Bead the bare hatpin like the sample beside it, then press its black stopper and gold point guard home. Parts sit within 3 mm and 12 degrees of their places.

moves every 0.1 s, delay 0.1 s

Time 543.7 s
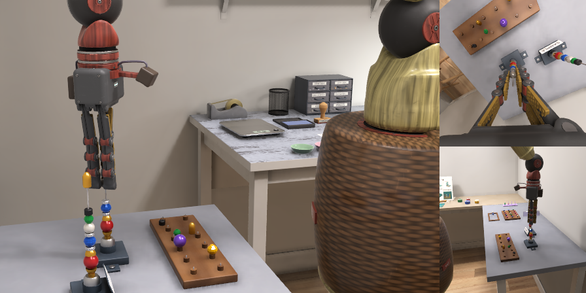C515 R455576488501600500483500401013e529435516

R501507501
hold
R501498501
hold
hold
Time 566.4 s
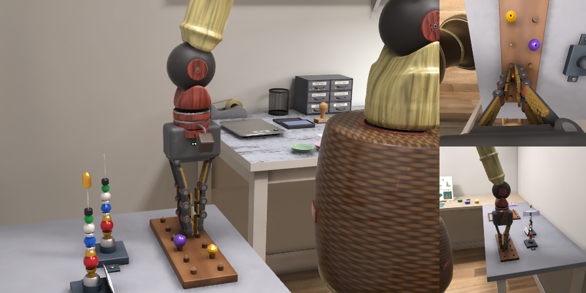C515 R490602507500600500407500465010e532437520

hold
hold
R501487500
R499474500500499500500
R492460498500493500500
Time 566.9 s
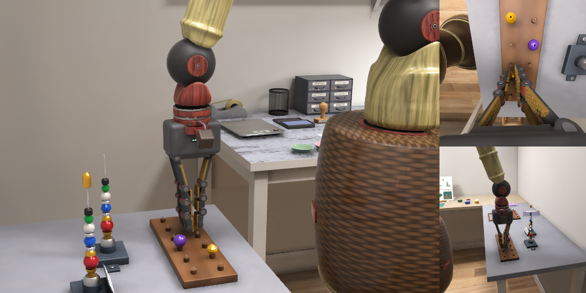C515 R490598506500600500407500464009e533436521

R484453496500485500500
R474450492500478499500
R468451489500473499500
R464452488500470499500
R464453487500469500500
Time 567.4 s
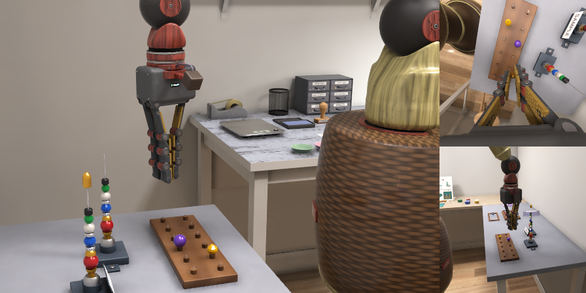C515 R478574502500600500425500433009e543425524

R464456485500469500500
R464462481500469500500
R467473479500473500500
R472485480500478500500
R480493484499484500500
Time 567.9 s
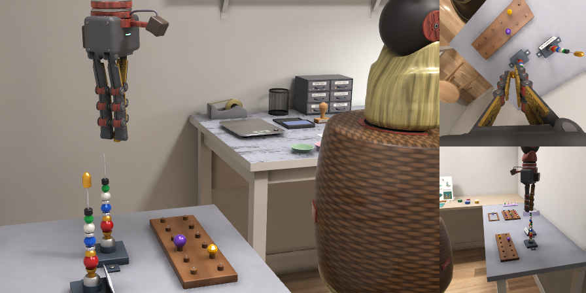C515 R460556493500600501467501406009e540424521

R488497489499490501500
R496498495499495501500
R500498499
hold
hold
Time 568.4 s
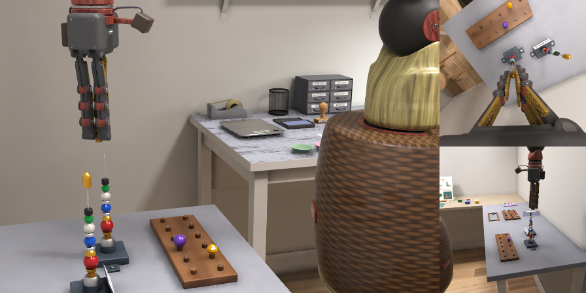C515 R454554488500600500484500401009e536427519

R504503502
R507507502
R506508502
R503506501
R502506501
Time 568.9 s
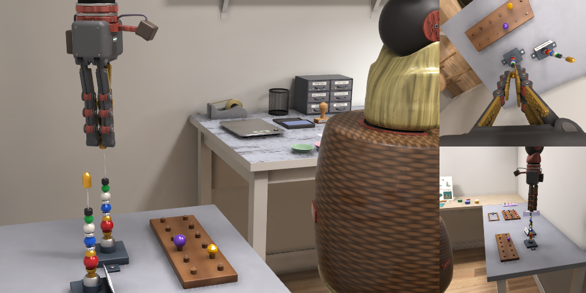C515 R455557488500600500484500401009e536427519

R502506501
hold
hold
hold
hold
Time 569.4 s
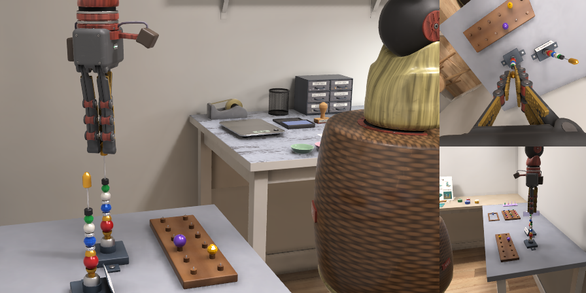C515 R456560488500600500484500401009e535428518

R501503501
R501507502
R502507502
R503505502
R504508502
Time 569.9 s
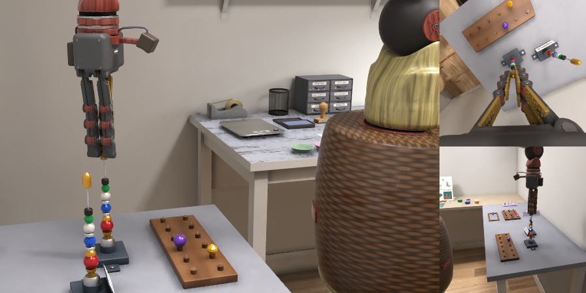C515 R455562488500600500484500401009e534429518

R504511502
R504511502501500499500
hold
R504511502
hold
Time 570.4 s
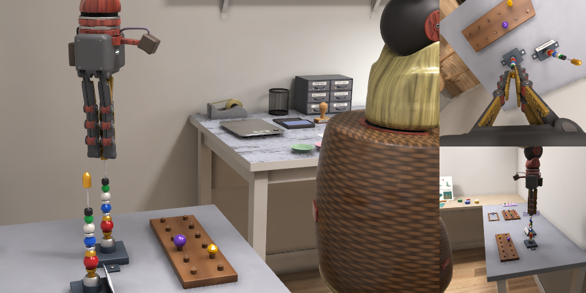C515 R455562488499600500484500401009e534429518

hold
R505512502
R505513503
R505513503
R505513503
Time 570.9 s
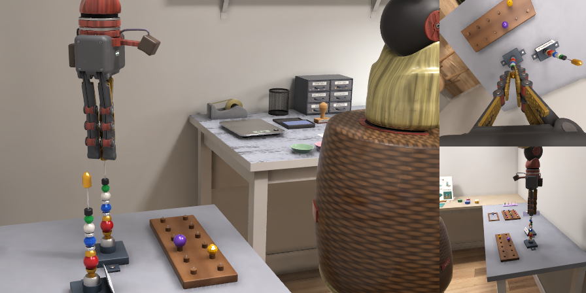C515 R455562488499600500484499401009e534429518

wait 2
R504508502
R503503502
R502499502
R502496501
R501495501
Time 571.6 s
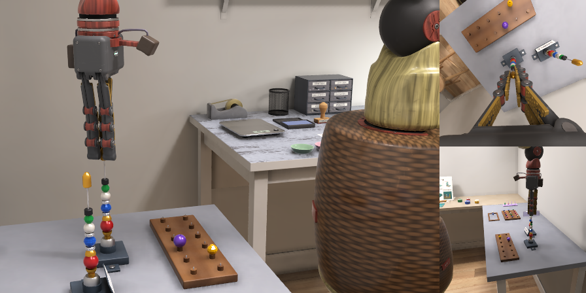C515 R455563488500600500484500401009e534429518

hold
hold
R502498501
hold
hold
hold
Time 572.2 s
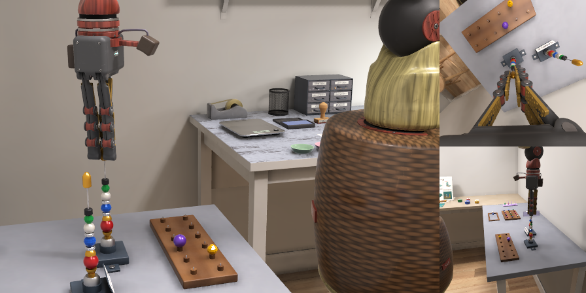C515 R456563488500600500484500401009e534429518

R501498501500500500500
hold
hold
hold
hold
R501498501500500500515
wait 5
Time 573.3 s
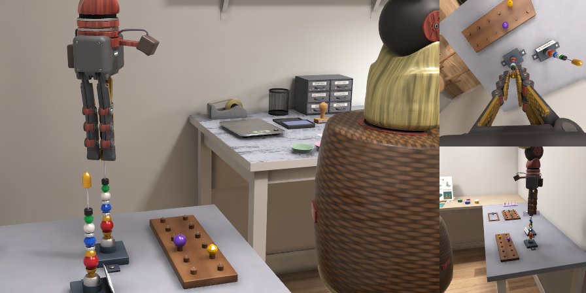C515 R455562488500600500484500401016e534429518

hold
hold
R501492501500500500540
R501481501500500500540
R507470504500500500540
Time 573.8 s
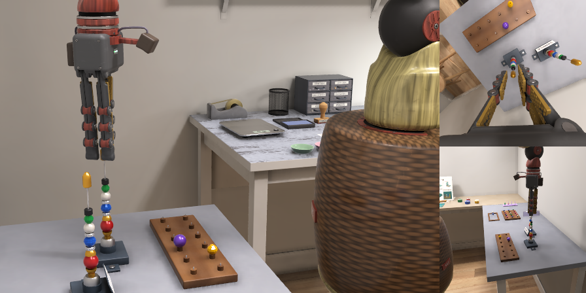C515 R455561488500600500484501401024e534429518

R519465508500500500540
R532470512500500500540
R542481516500500500540
R544492517500500499540
R538496515500500499540
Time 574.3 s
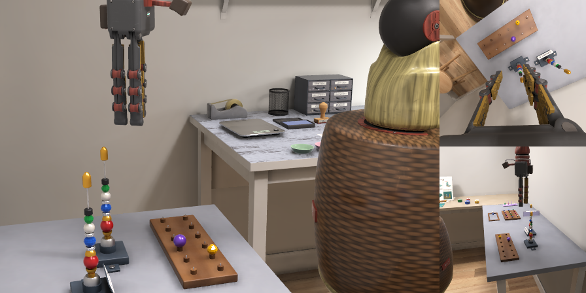C515 R470547493499600500484500401052e550419523

R528497511500500499540
R519497508500500499540
R511498505500500499540
R505499502500500500540
R502499501500500500540
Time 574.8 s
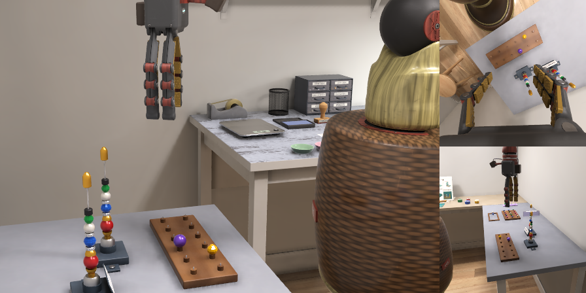C515 R481547498500600500484500401096e560415527

hold
hold
hold
hold
hold
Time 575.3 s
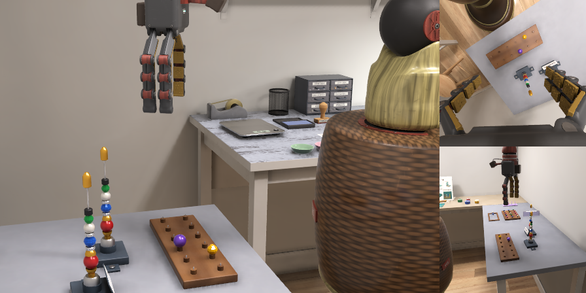C515 R481547498500600500484500401132e560415527

hold
hold
hold
hold
hold
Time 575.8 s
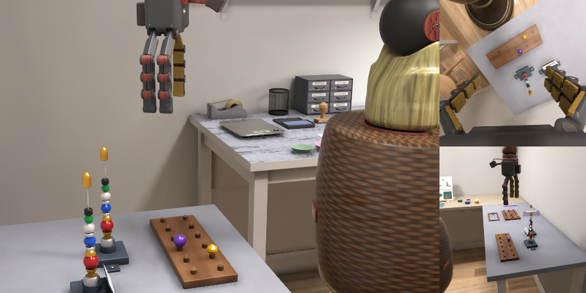C515 R481547498500600500484500401132e560415527

hold
hold
hold
hold
hold
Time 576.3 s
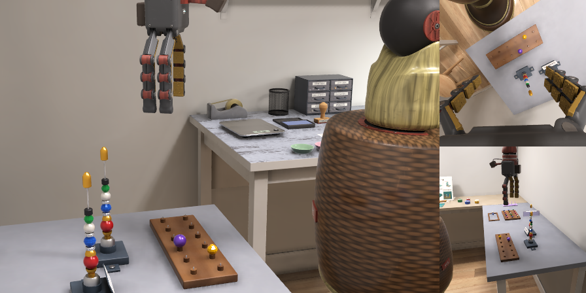C515 R481547498500600500484500401132e560415527

done
